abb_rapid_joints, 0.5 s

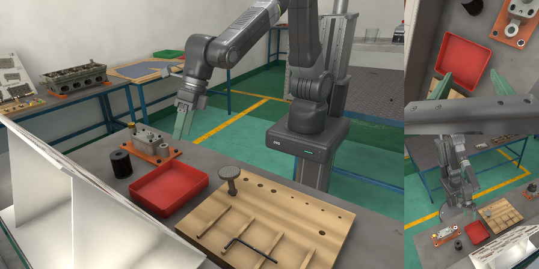R joints 7 31 84 -5 42 61, 622 -143 142, 39 -10 -92, -84 -45 -30, 72. Torso joints 441. Base. Camera 1056 329 465, -65 -60 -46, -65 76 -7
MoveAbsJ [6.6,30.6,83.9,-4.9,42.2,60.7], vmax, fine, tool0;
g_MoveTo 72.4;
Set_torso [440.7];
Set_base [0.0,0.0,0.0];

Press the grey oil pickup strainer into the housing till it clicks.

MoveAbsJ [-2.4,29.9,85.0,-5.4,42.8,34.4], vmax, fine, tool0;
Set_base [-0.1,0.0,0.0];
